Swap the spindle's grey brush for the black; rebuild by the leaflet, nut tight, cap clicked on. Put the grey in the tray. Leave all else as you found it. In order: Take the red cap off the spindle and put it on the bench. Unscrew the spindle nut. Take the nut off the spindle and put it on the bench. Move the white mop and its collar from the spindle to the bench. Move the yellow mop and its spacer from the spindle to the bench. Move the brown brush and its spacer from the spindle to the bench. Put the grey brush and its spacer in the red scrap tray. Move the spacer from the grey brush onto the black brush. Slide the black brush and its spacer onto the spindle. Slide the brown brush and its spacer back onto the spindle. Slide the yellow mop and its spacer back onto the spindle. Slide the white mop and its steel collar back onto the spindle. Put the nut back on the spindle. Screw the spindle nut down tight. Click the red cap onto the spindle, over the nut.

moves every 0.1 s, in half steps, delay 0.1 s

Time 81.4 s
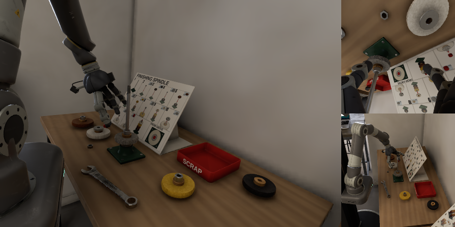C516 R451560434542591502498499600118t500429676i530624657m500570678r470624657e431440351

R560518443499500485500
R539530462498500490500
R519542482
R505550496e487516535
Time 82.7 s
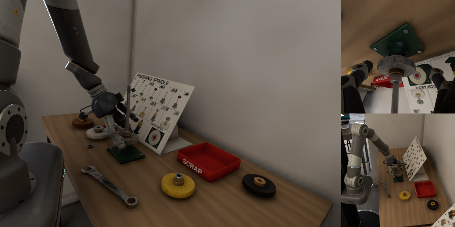C516 R468574418554584501498500600115t500430676i530624657m500568678r470624657e431441353

Rt500503500m500495500
Rm500495500
Rt500502500m500495500
Rt500503500m500495500
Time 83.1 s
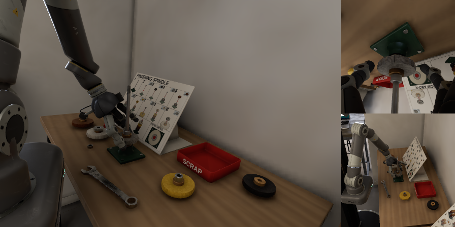C516 R468574418554584501498500600107t500433676i530624657m500563678r470624657e431441353

Rt500504500m500495500
Rt500504500m500495500
Rt500504500m500495500
Rt500504500m500495500
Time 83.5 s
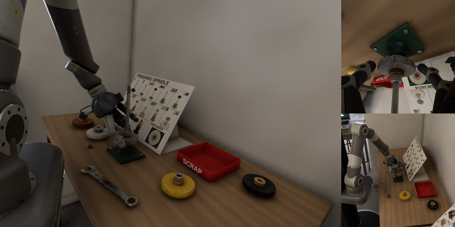C516 R468574418554584501498500600098t500436676i530624657m500557678r470624657e431441353

Rt500504500m500495500
Rt500504500m500495500
Rt500504500m500495500
Rt500504500m500495499
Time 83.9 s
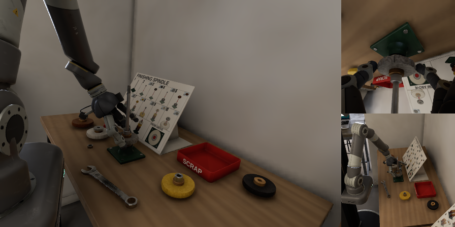C516 R468574418554584501498500600087t500441676i530624657m500550678r470624657e431441353

Rt500504500m500495497
Rt500505500m500500501
Rt500503500i500500501m500494500r500500501
Rt500508500i500496504m500485499r500497503
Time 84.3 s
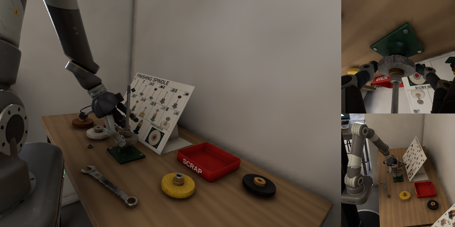C516 R468574418554584501498500600082t500444676i530624657m500549678r470624657e431441353

Rt500512499i500493506m500477496r500493506
Rt500513499i500493506r500493506
Rt500514499i500492506m500479495r500492506
Ri500492506r500492506
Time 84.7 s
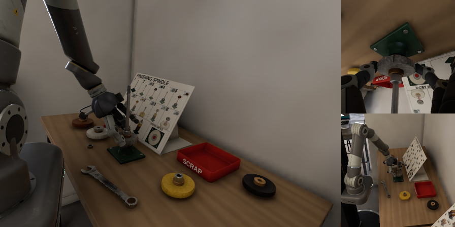C516 R468574418554584501498500600078t500444676i530619662m500545677r470619662e431441353

Ri500492506r500492506
R500498500i500492505r500492505
R500494500i500492505r500492505
R499488498i500493504r500492505
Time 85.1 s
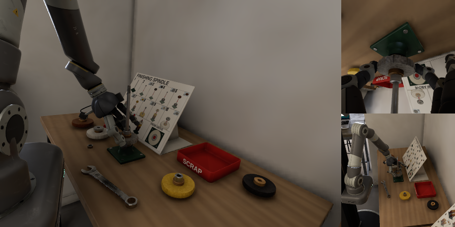C516 R468574418554584501498500600078t500444676i530609669m500545677r470610669e431441353

R499476498i500493504r500492505
R500462500
R500444500
R500432500i500497501
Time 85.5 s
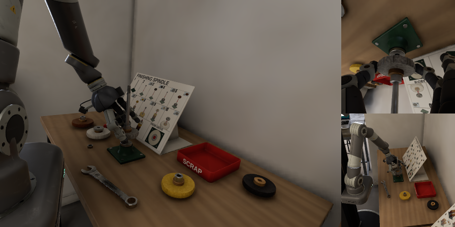C516 R468567418554584501498500600078t500444676i530600674m500545677r470600675e431439349

R499428498
R501434497500502504500i500497501
R504448499499502515500i500497501
R504458500500500528500
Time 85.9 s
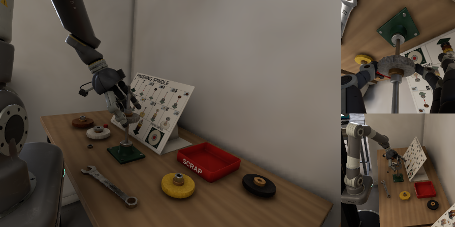C516 R468552418551586501498500600078t500445676i530597675m500546677r470599675e433435339

R506464500499500537500
R508464499499500543500
R508466499500502545500
R508466499499502543500
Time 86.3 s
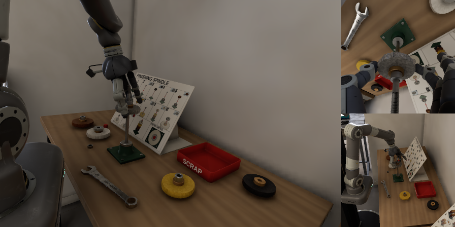C516 R469545418525597500498500600078t500445676i530595676m500546677r470599675e438433331

R508468499499500543500
R508470499500500540500
R506470500500500530500
R504468499
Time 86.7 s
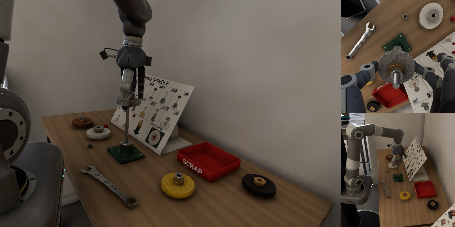C516 R469538418495600500498500600078t500445676i530595676m500546677r470599675e442433331

R500468500500502496500
R497466499499502485500
R497456499500500487500
R500448500500500494500
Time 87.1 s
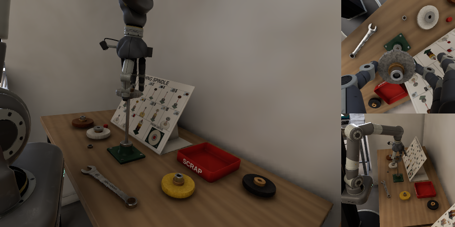C516 R469531418497600500498500600078t500445676i530595676m500545677r470599675e441432329

R500438500
R503440497
R510456486
R522474468
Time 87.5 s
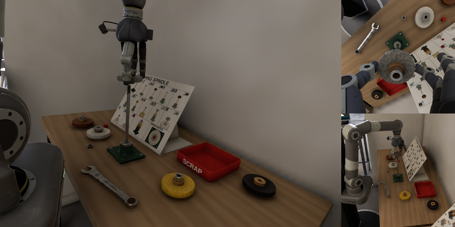C516 R470517418500600501498499600078t500445676i530595676m500545677r470599675e440432325

R543492443
R564506425498502501500
R580518423498504501500
R592528432499504498500
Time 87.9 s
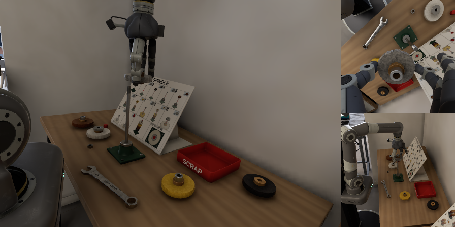C516 R481516404499600500499500600078t500445676i530595676m500545677r470599675e440431317

R599536444499504498500
R602542458500504500500
R604552481500504500500
R604556498499504498500
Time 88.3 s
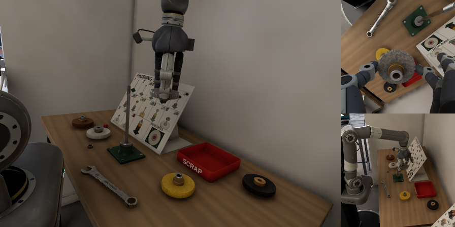C516 R503525393499600501502499600078t500445676i530595676m500545677r470599675e442431317

R602558515499504498500e545518586
R597562530499506498500
R588566546
R582570555501504497500
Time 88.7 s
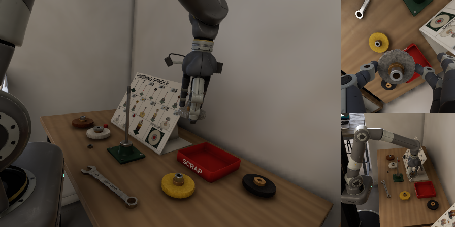C516 R525539398499600499506501600078t500445676i530595676m500545677r470599675e453435336

R574572562501504497500
R565576565501504497500
R552580564
R539578552503502497500
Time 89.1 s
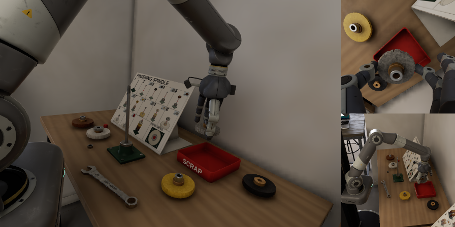C516 R541556410499600498509502600078t500445676i530595676m500545677r470599675e467447355

R521562535
R506542517
R500518506
hold
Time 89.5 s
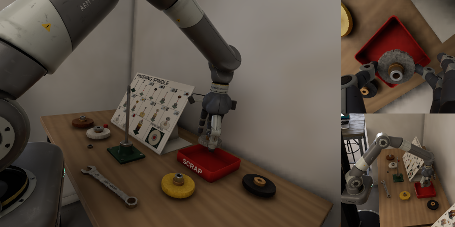C516 R546568416500600499509501600078t500445676i530595676m500545677r470599675e474456364

hold
hold
hold
R501516502
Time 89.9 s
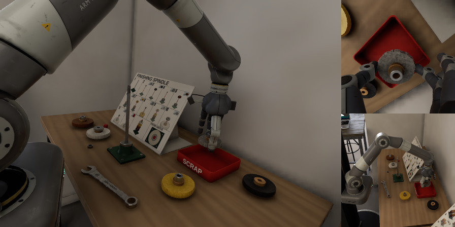C516 R546568417500600500509500600078t500445676i530595676m500545677r470599675e474456364

R501532504e504516516
R503546503
R503548503
R504544500
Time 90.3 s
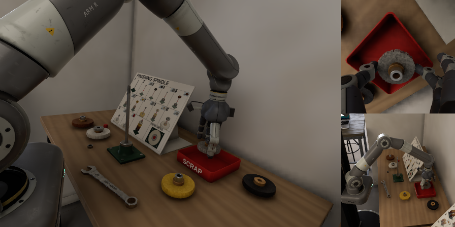C516 R546576417500600500509500600078t500445676i530595676m500545677r470599675e475459367

R503536501
R500526500
R500518500
R500510500
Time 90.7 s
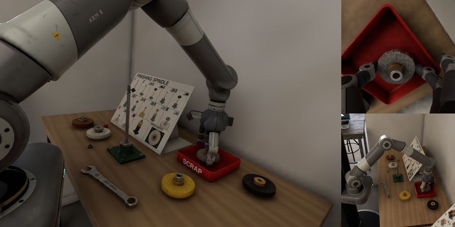C516 R547583418500600500509500600078t500445676i530595676m500545677r470599675e477462369

hold
hold
R500500500500502500500t500510500m500485498
R500502500t500503500m500495500
Rt500499500m500501501
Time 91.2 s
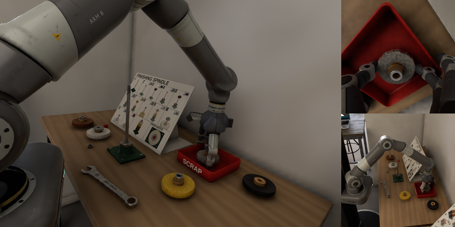C516 R547584418500600500510500600078t500444676i530595676m500545677r470599675e478463369

Rt500498500m500502501
Rt500497500m500503501
Rt500496500m500504500
Rt500487500i500514493m500515500r500512492
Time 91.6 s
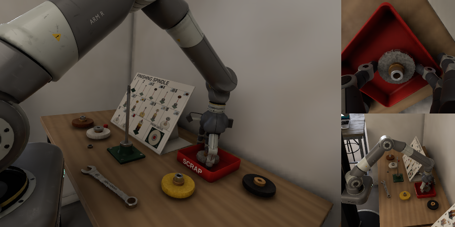C516 R547584418500600500510500599082t500443676i530595676m500548678r470599675e478463369

R500498500t500489500i500520489r500515491
R499484498504500500500t500495500i500520488r500516489
R499468498508500499500i500515489r500514489
R501462497510500498500t500502500i500510492r500511491
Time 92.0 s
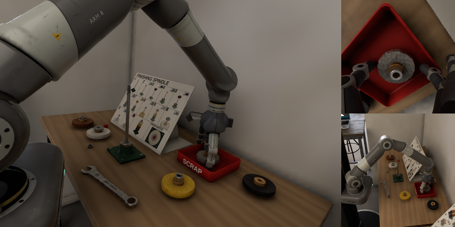C516 R546584418500600500510500599105t500433676i530610668m500561678r470611668e478462368

R499468498508500499500i500507494
R501482497r500504497
Ri500502498
hold
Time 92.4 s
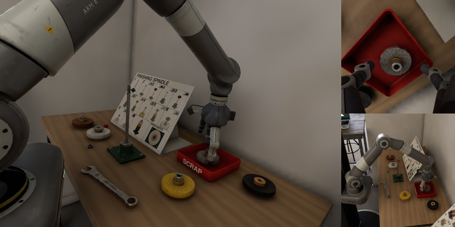C516 R546576417501600507510493599106t500434676i530623658m500563678r470624657e476457364

hold
R500502500t500504500m500496500
Rt500512500m500488500
Rm500488500
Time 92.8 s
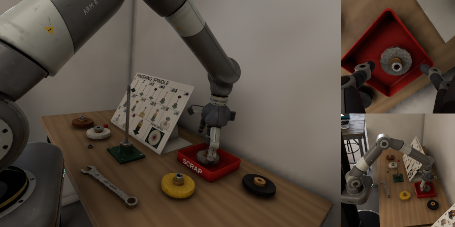C516 R547577417501600507510493599102t500436676i530624657m500561678r470625657e476457364

Rt500509500m500488500
Rt500505500m500488493
Rt500505500m500488488
Rt500506499m500487484
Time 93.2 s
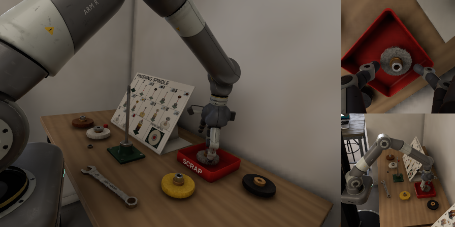C516 R547577417501600507510493599074t500446676i530624657m500543674r470625657e476457364

Rt500511491m500489489
Rt500512487m500491494
Rt500512484m500498498
Rt500511488m500497499
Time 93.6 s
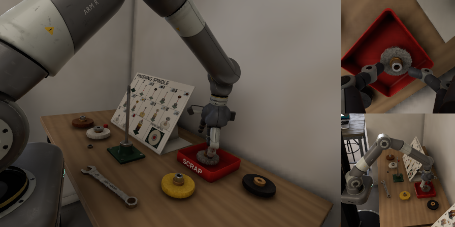C516 R547577417501600507510493599048t500459667i530624657m500530660r470625657e476457364

Rt500508494
Rt500505499m500499500
Rt500495506i500499501m500496499r500499501
R500504500t500493504i500501500m500499500r500500499
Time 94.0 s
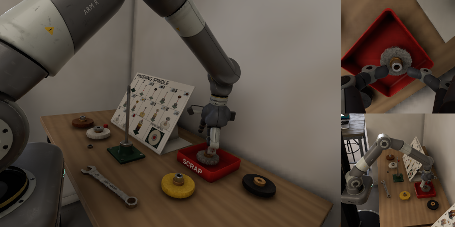C516 R547577417501600507510493599037t500469657i530624657m500528660r470625657e476457364

R500508500t500499499
R498512501t500503497m500501501r500501499
R498512501
R500512500m500501500
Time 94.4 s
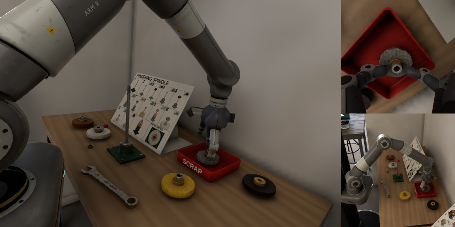C516 R546579418501600506510493599038t500466658i530624658m500527660r470621660e477458364

R500512500t500503500r500504496
hold
hold
Rr500504496
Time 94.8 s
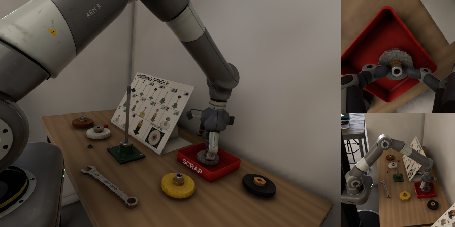C516 R546581418501600506510494599036t500468658i530624658m500528660r470622659e477459365

hold
Rt500504500m500496500r500503497
Rt500505499m500495500
Rm500495500
Rt500504500m500495500
Rt500503500m500495500
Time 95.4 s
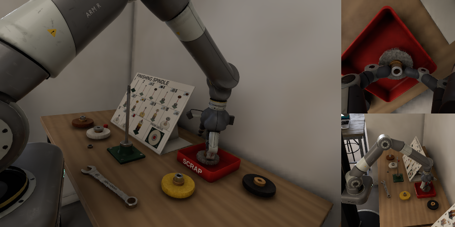C516 R546581418501600507510493599027t500473658i530624658m500523660r470621660e477459365

Rt500503500m500495500
Rt500504500m500495500
Rt500500499i500500499m500498499
Rt500501498i500498502m500496497r500501499
Rt500502498i500493506m500495497r500496503
